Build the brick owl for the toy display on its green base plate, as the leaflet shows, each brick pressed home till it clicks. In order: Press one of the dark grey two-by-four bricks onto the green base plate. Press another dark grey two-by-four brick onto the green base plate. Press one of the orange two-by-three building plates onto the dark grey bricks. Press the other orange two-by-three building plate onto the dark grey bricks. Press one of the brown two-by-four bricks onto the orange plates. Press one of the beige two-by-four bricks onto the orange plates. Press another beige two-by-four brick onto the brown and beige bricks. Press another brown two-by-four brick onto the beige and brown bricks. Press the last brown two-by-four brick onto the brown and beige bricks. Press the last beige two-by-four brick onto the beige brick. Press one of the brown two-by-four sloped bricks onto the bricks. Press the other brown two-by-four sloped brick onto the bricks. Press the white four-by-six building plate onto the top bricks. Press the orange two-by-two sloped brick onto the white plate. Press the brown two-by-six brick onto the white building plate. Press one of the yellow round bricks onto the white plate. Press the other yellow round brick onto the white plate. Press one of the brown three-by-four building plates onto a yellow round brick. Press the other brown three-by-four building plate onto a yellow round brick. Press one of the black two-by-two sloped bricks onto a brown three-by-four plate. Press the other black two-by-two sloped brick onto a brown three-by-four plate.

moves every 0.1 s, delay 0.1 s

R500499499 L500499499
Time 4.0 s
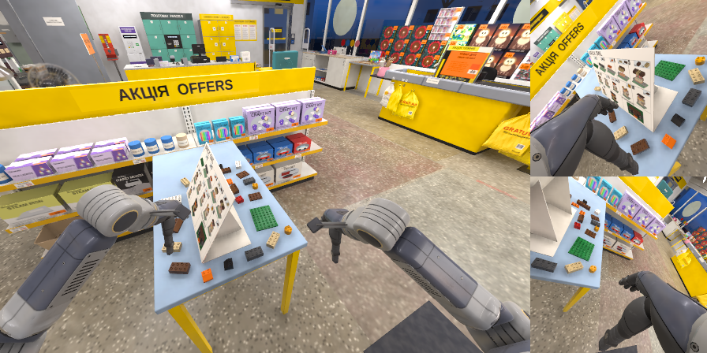C537 R546621332500600500498500600096t515488623i521606624m504606625r487607622l472604602e607608274 L439615334500600500502500400096t515512623i521394624m504394625r487393622l472396602e392609265 E499537

R500497499 L500497499
R500492499e500492500 L500492499e500492500
R500484499e500484499 L500484499e501484499
R500478499e500479500 L500477499e500478501
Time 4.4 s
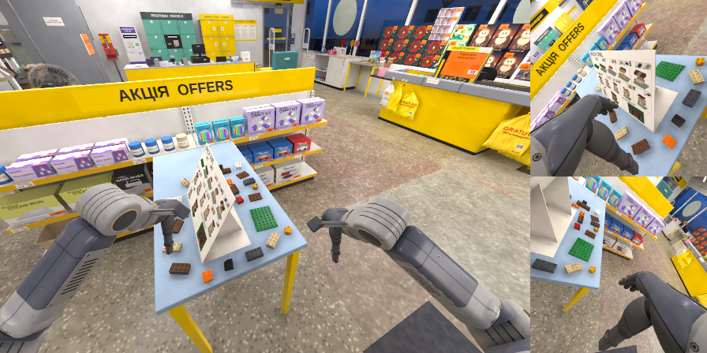C537 R546620332500600500498500600096t515488623i521606624m504606625r487607622l472604602e607608274 L439615334500600499502499400096t515512623i521394624m504394625r487393622l472396602e392609265 E499537

R500474498e500477503 L501473498e499476504
R500474499e500477503 L501475499e500477504
R500477500e500478502 L500478499e500479501
R501480499e500480500 L500480499e500480500
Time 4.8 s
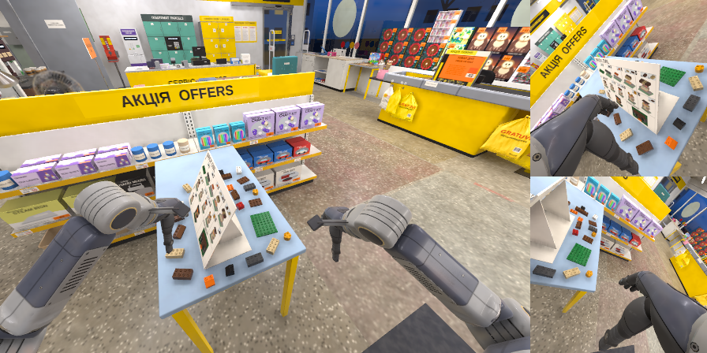C537 R546619332500600500498500600096t515488623i521606624m504606625r487607622l472604602e607607275 L439613334500600499502499400096t515512623i521394624m504394625r487393622l472396602e392608266 E499537

R500480498e500481500 L500480499e500480500
R500480499e500480500 L500480499e500480500
R500480499e500480500 L500480499e500480500
R500483499e500482498 L500483499e501482498
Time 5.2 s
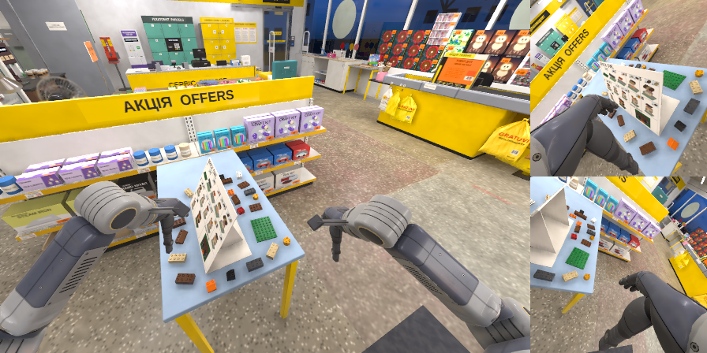C537 R546619332500600500498500600096t515488623i521606624m504606625r487607622l472604602e607607275 L439613334500600500502500400096t515512623i521394624m504394625r487393622l472396602e392608266 E499537

R500489499e500486496 L500488499e502487496
hold
hold
hold
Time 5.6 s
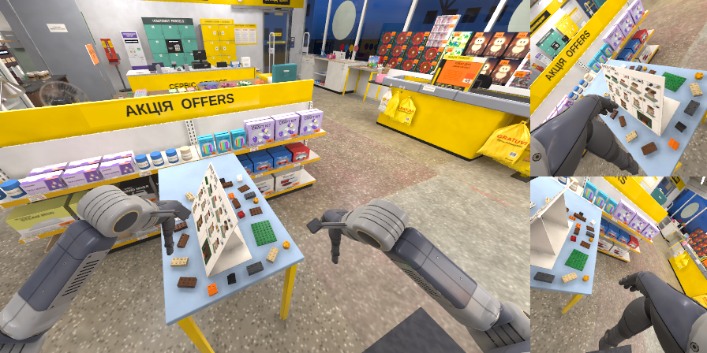C537 R546621332500600500498500600096t515488623i521606624m504606625r487607622l472604602e607608274 L439615334500600499502499400096t515512623i521394624m504394625r487393622l472396602e392609265 E499537

hold
hold
E500504
E501523
E502549
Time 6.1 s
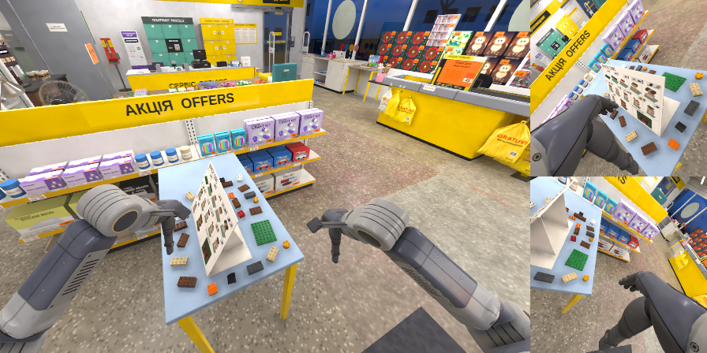C538 R546621332500600500498500600096t515488623i521606624m504606625r487607622l472604602e607608274 L439615334500600500502500400096t515512623i521394624m504394625r487393622l472396602e392609265 E499538

E503569
E503568
E502547
hold
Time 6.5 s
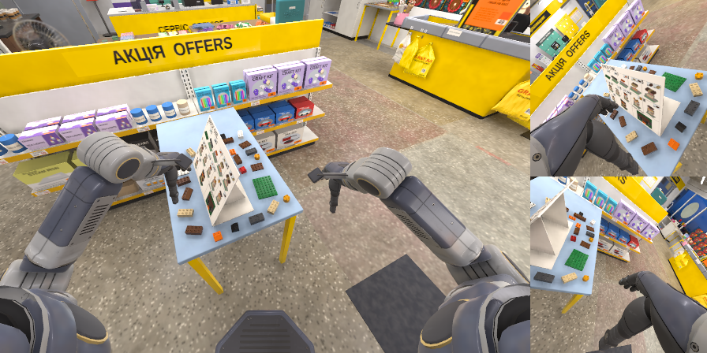C553 R547615334500600500499500600096t515488623i521606624m504606625r487607622l472604602e608602275 L441609337500600500501500400096t515512623i521394624m504394625r487393622l472396602e393603269 E500553

hold
hold
hold
hold
hold
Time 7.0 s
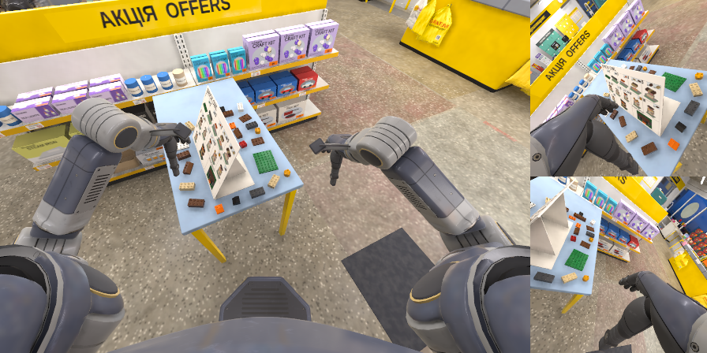C556 R548614335500600500499500600096t515488623i521606624m504606625r487607622l472604602e608601275 L441608338500600500501500400096t515512623i521394624m504394625r487393622l472396602e393602269 E500556

L491504505505504500500
L481509512509508500500
L473514518513511499500
L467517522516514497500
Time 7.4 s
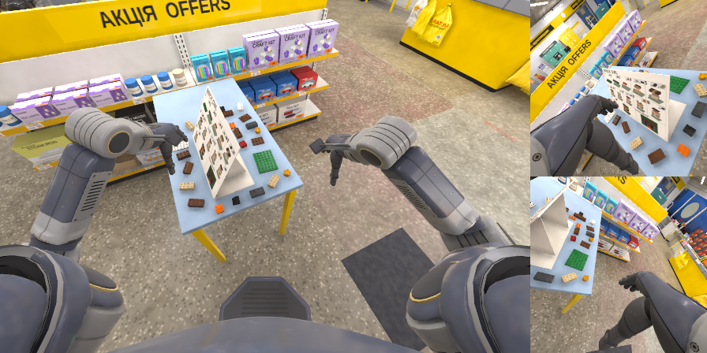C556 R548614335500600500499500600096t515488623i521606624m504606625r487607622l472604602e608601275 L434612344501599511490512401096t515512623i521394624m504394625r487393622l472396602e394609258 E500556

L462519525518515496500e512521461
L460520527519516496500
L459521528519516495500
L458521528519515493500
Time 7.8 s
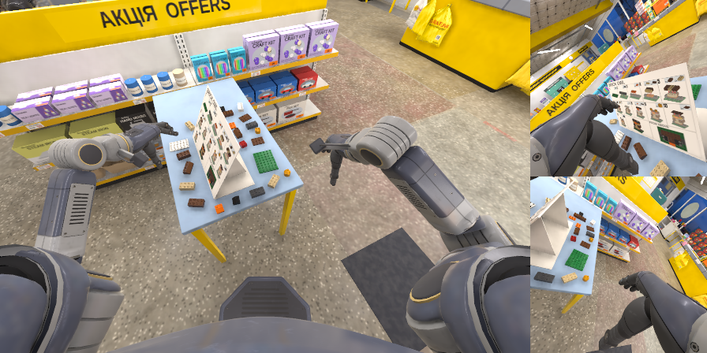C556 R548614335500600500499500600096t515488623i521606624m504606625r487607622l472604602e608601276 L417621357514592536468538413096t515512623i521394624m504394625r487393622l472396602e399616246 E500556

L459520527517514493500
L464519525515513493500
L472514520513511494500
L480510514510508496500
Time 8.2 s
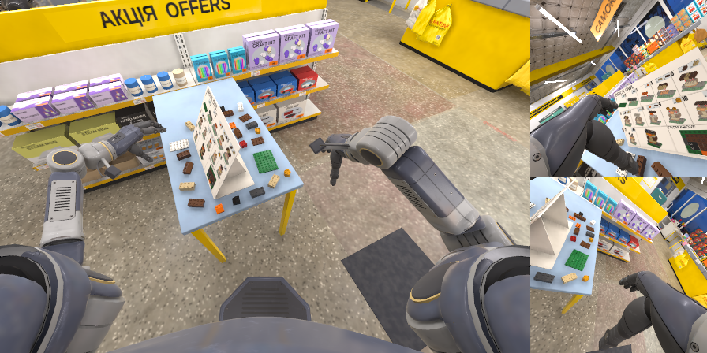C556 R548614335500600500499500600096t515488623i521606624m504606625r487607622l472604602e608601275 L402629368532580551459560432096t515512623i521394624m504394625r487393622l472396602e400615255 E500556

L490505506505504498500
R501499498
L500498498
hold
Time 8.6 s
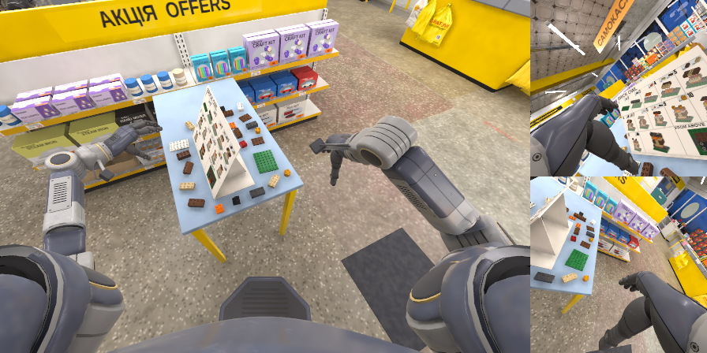C556 R548614334500600500499500600096t515488623i521606624m504606625r487607622l472604602e608601275 L399630370536577553457564436096t515512623i521394624m504394625r487393622l472396602e399614259 E500556

L500499499500500500500
hold
hold
hold
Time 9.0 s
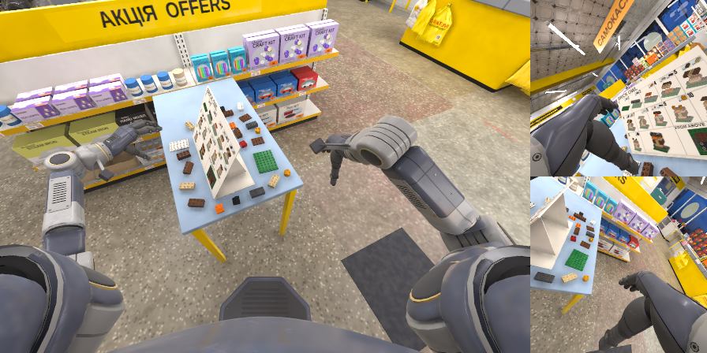C556 R548614334500600500499500600096t515488623i521606624m504606625r487607622l472604602e608601275 L399630370536577553457564436096t515512623i521394624m504394625r487393622l472396602e399614259 E500556

L501499499
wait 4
L501499498
hold
hold
L501499499
hold
hold
Rr500499500
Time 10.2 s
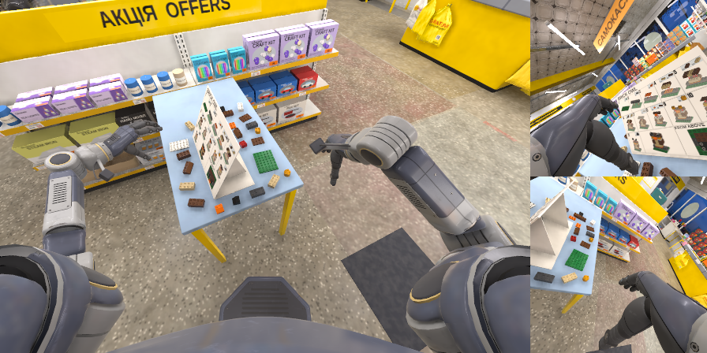C556 R548614334500600500499500600096t515488623i521606624m504606625r487607622l472604602e608601275 L400630370536577553457564436096t515512623i521394624m504394625r487393622l472396602e399614259 E500556

Ri501500500m501500500r500480501l501492504
Ri502500500m502500500r501448487l503463506
Ri502500500r502437457l507439486
Rr502458447l506446460
Rr502486460l505473456
